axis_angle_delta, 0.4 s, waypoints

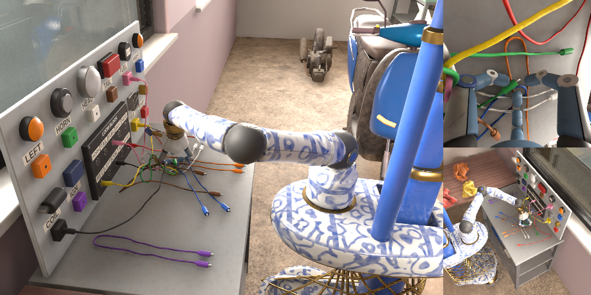R 575 -134 19, 17 -39 -90, -62 -76 22, 28, tips 0 -22 132, 19 11 133, -19 11 132. Base. Camera 264 972 742, 11 -85 -51, -99 -13 1

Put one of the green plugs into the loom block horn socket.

position: 0.0 -0.1 0.0; rotation: -0.75 0.13 0.65 0.1; gripper: 2.8; thumb: 0.0 0.0 0.0; index: 0.0 0.0 0.0; middle: 0.0 0.0 0.0
base: 0.0 0.0 0.0
